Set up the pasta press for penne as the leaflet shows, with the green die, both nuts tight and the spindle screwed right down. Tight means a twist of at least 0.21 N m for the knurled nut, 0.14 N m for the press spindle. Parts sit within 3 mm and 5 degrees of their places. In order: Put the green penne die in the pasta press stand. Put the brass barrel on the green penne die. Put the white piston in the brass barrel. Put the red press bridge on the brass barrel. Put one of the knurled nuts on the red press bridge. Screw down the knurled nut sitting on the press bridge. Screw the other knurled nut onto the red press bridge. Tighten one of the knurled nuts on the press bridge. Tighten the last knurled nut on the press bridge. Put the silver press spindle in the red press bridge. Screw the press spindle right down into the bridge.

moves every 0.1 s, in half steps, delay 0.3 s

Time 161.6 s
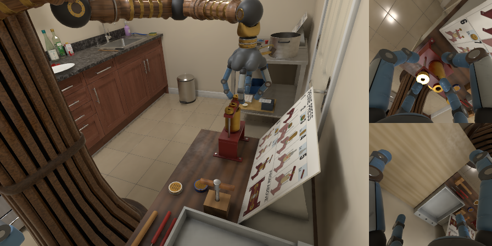C533 R435554257500600500543500590195t500390679i609500679m500609679r391500679e460485358 L552592438500600500591500459078t500545679i544500679m491447680r456500679e493517524

Lm506520495
Lm503514496
Lm498502500
Lm495495502
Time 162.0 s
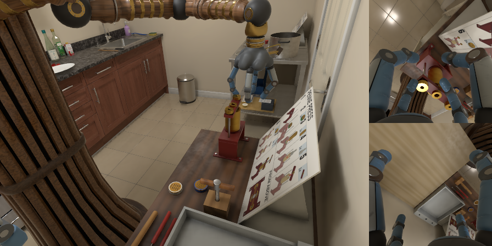C533 R435555258499600500543500590195t500390679i609500679m500609679r391500679e460485358 L557592439499600500591501459074t500545679i544500679m503451680r456500679e494517522

Lm495493502
L497496500
Lm497496501
Lm497496501
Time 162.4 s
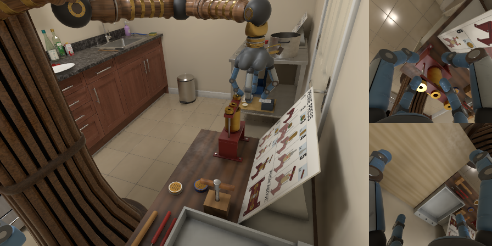C533 R435555257500600500543500590195t500390679i609500679m500609679r391500679e460485358 L558592438500600500591500458064t500545679i544500679m504461677r456500679e494517522

hold
Lm497496501
L499496501t500495500i495500500m498503501r505500500
L502494509t500490500i489500500m498509501r510500500
L504488510t500489500i488500500m499511500r511500500
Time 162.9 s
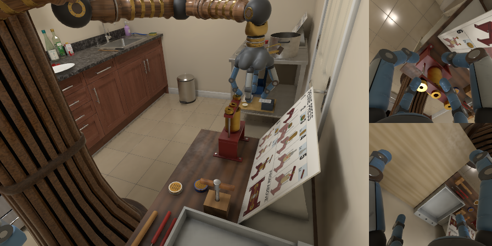C533 R435555258500600500543500590195t500390679i609500679m500609679r391500679e460485358 L558592438500600500591500458068t500545679i544500679m502457678r456500679e494516522

L500482506t500489500i488500500m500512500r512500500
L487474501t500497499i496500498m500505498r504500498
L469464498t500491496i487500494m500514494r513500494
L448470499t500498500i498500500m500502500r502500500
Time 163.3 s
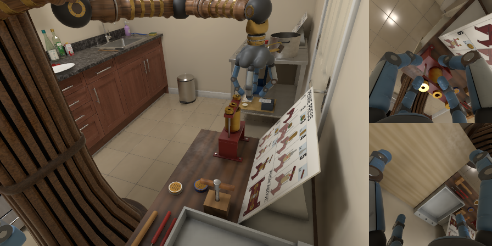C533 R435555257500600500543500590195t500390679i609500679m500609679r391500679e460485358 L559590440500600500591500458050t500535679i534500679m500465679r465500679e494516522

L431492498t500495499i492500498m500508498r507500498
L436516498t500491496i486500494m500514494r514500494
L463534498t500503502i503500502m500497502r496500502
L485534498t500499500i498500500m500502500r502500500
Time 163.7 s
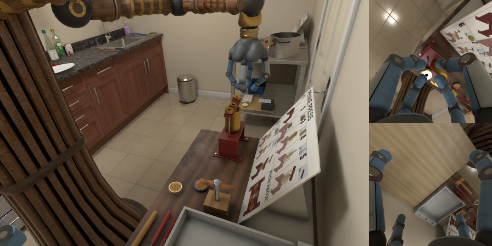C533 R435555257500600500543500590195t500390679i609500679m500609679r391500679e460485358 L551585440500600500591500458034t500528677i526500677m500474677r473500676e492513526

L495522497t500506504i511500506m500489506r490500506
L496508498m500494503
hold
hold
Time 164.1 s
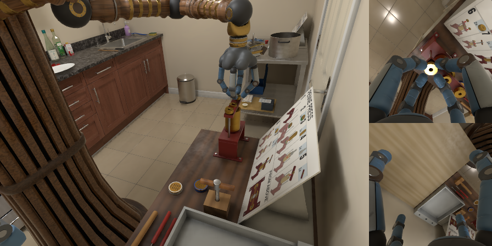C533 R435555258500600500543500590195t500390679i609500679m500609679r391500679e460485358 L544591439500600500591500458028t500526677i522500676m500478676r477500676e489516529

Lm500499500
hold
L499498499
hold
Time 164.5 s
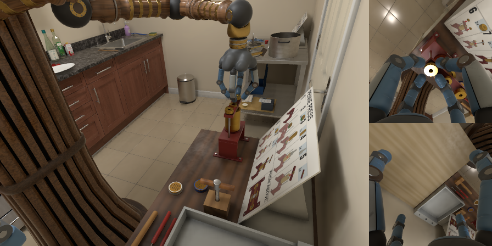C533 R435555257500600500543500590195t500390679i609500679m500609679r391500679e460485358 L543592439500600500591500458037t500528679i528500679m500472679r471500679e489517529

L499500499
L499500499
L499498499
hold
hold
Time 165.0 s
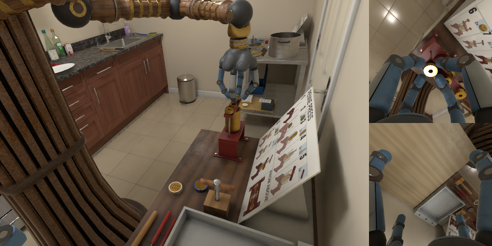C533 R435555257500600500543500590195t500390679i609500679m500609679r391500679e460485358 L544592439500600500591500458037t500529679i529500679m500472679r471500679e489517529

Lt500497500i496500500m500503500r503500500
L497500500t500495500i494500500m500505500r505500500
Lt500495500m500505500r506500500
Lt500495500i494500500m500506500r506500500
Lt500498499i497500499m500503499r503500499
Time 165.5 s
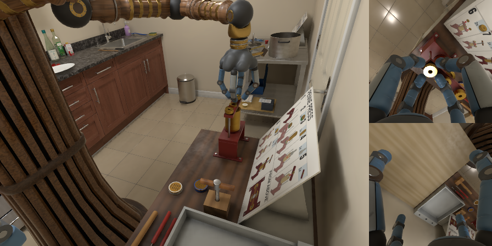C533 R435555257500600500543500590195t500390679i609500679m500609679r391500679e460485358 L544592439500600500591500458035t500527679i527500679m500473679r472500679e489517528

L496498498500504500500t500495497i492500496m500508496r508500496
L496500498500520500500t500492496i487500493m500512493r512500493e503508495
L497500500500542500500t500492496r512500493
L497498500500564500500t500492496i487501493m501512493r513499493
